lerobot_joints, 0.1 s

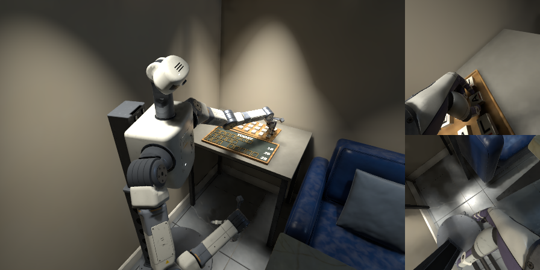R joints 15 29 -52 109 51 -84 54, 286 -30 722, -74 26 -62, 67 25 -70, 96, tips 15 -12 123, 21 106 124, 4 106 125, -13 107 122, -28 104 102. L joints 37 48 7 33 11 -51 31, 511 790 787, 1 2 -100, -41 -91 -2, 15, tips 15 -25 124, 15 -68 125, 6 -43 74, -10 -40 66, -22 -39 60. Torso joints 693. Base. Camera 371 -681 1672, -21 81 -54, 97 24 -2
{"right_j1.pos": 15.4, "right_j2.pos": 28.9, "right_j3.pos": -52.0, "right_j4.pos": 109.0, "right_j5.pos": 51.0, "right_j6.pos": -83.6, "right_j7.pos": 53.8, "right_grip.pos": 100, "right_thumb_x.pos": 14.9, "right_thumb_y.pos": -12.0, "right_thumb_z.pos": 123.1, "right_index_x.pos": 21.1, "right_index_y.pos": 105.6, "right_index_z.pos": 124.2, "right_middle_x.pos": 3.9, "right_middle_y.pos": 106.3, "right_middle_z.pos": 125.3, "right_ring_x.pos": -12.5, "right_ring_y.pos": 106.7, "right_ring_z.pos": 121.6, "right_little_x.pos": -28.2, "right_little_y.pos": 104.4, "right_little_z.pos": 102.2, "left_j1.pos": 37.2, "left_j2.pos": 47.5, "left_j3.pos": 7.2, "left_j4.pos": 33.1, "left_j5.pos": 11.5, "left_j6.pos": -51.0, "left_j7.pos": 31.4, "left_grip.pos": 16, "left_thumb_x.pos": 14.8, "left_thumb_y.pos": -25.2, "left_thumb_z.pos": 124.2, "left_index_x.pos": 15.0, "left_index_y.pos": -68.0, "left_index_z.pos": 125.1, "left_middle_x.pos": 6.3, "left_middle_y.pos": -43.3, "left_middle_z.pos": 74.1, "left_ring_x.pos": -10.1, "left_ring_y.pos": -40.0, "left_ring_z.pos": 66.3, "left_little_x.pos": -21.7, "left_little_y.pos": -38.8, "left_little_z.pos": 59.9, "t1.pos": 692.6, "forward.pos": 0.0, "left.pos": 0.0, "turn_left.pos": 0.0}

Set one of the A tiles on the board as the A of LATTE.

{"right_j1.pos": 15.4, "right_j2.pos": 28.9, "right_j3.pos": -52.0, "right_j4.pos": 108.9, "right_j5.pos": 51.0, "right_j6.pos": -83.6, "right_j7.pos": 53.7, "right_grip.pos": 100, "right_thumb_x.pos": 14.9, "right_thumb_y.pos": -12.0, "right_thumb_z.pos": 123.1, "right_index_x.pos": 21.1, "right_index_y.pos": 105.6, "right_index_z.pos": 124.2, "right_middle_x.pos": 3.9, "right_middle_y.pos": 106.3, "right_middle_z.pos": 125.3, "right_ring_x.pos": -12.6, "right_ring_y.pos": 106.7, "right_ring_z.pos": 121.6, "right_little_x.pos": -28.2, "right_little_y.pos": 104.3, "right_little_z.pos": 102.2, "left_j1.pos": 37.8, "left_j2.pos": 47.3, "left_j3.pos": 6.9, "left_j4.pos": 31.9, "left_j5.pos": 11.2, "left_j6.pos": -50.1, "left_j7.pos": 31.4, "left_grip.pos": 11, "left_thumb_x.pos": 14.8, "left_thumb_y.pos": -29.2, "left_thumb_z.pos": 124.2, "left_index_x.pos": 15.0, "left_index_y.pos": -64.0, "left_index_z.pos": 125.1, "left_middle_x.pos": 6.2, "left_middle_y.pos": -43.4, "left_middle_z.pos": 73.7, "left_ring_x.pos": -10.2, "left_ring_y.pos": -40.0, "left_ring_z.pos": 65.4, "left_little_x.pos": -21.4, "left_little_y.pos": -38.8, "left_little_z.pos": 60.1, "t1.pos": 692.6, "forward.pos": 0.1, "left.pos": 0.0, "turn_left.pos": 0.0}
